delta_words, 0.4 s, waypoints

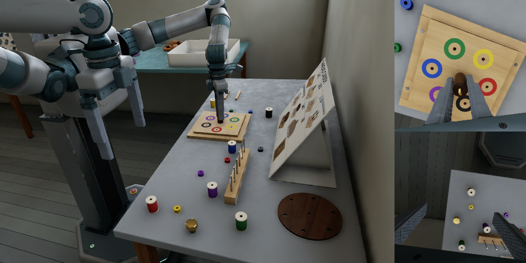R -195 303 531, 0 100 0, 33 0 95, 128. L 45 528 1031, 0 100 0, 16 0 -99, 24. Base. Camera 583, -5 50 86, 100 10 0

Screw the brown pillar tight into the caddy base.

R right 0 tipaway 0 L down 1 cw 28 close 24 B500500500
